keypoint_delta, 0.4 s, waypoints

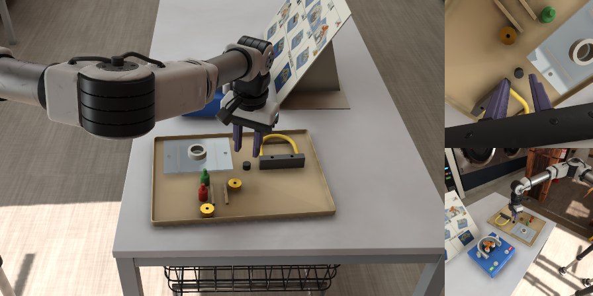R 56 685 821, -1 100 0, -91 -1 42, 32. Base. Camera 750, 0 64 77, 100 0 0

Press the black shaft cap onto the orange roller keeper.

R499506500500499498503499503 B500500500
